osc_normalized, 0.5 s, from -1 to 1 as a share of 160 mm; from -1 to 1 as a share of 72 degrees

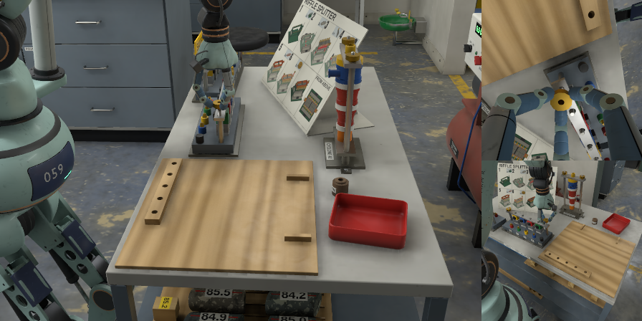R 362 242 140, -1 0 -100, -81 58 1, 23, tips 0 -20 146, 17 9 146, -18 9 146. Base. Camera 861 -841 634, -34 81 -48, 93 37 -3

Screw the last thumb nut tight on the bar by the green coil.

[-0.001, 0.000, -0.098, 0.000, 0.000, 0.000, 0.88, 0.000, 0.000, 0.000, 0.000, 0.000, 0.000, 0.000, 0.000, 0.000, 0.000, 0.000, 0.000]
